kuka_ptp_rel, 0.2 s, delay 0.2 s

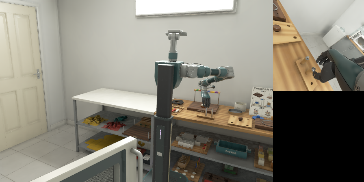R joints 87 49 -116 105 -82 100 26, 367 -254 925, -6 -4 -100, -86 -51 7, 33, tips 15 23 125, 22 71 126, 4 71 125, -12 71 122, -28 73 109. Torso joints 786. Base. Camera -1619 -612 1523, 84 48 -23, 50 -87 1

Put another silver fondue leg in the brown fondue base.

PTP_REL {A1 -2.29, A2 -1.08, A3 -0.45, A4 -2.01, A5 -1.44, A6 -1.83, A7 -0.60}
GRIP(26.2)
SET_thumb({thumb_x 0.0, thumb_y -0.5, thumb_z 0.0})
SET_index({index_x 0.8, index_y 0.5, index_z 0.0})
SET_middle({middle_x 0.0, middle_y 0.5, middle_z 0.0})
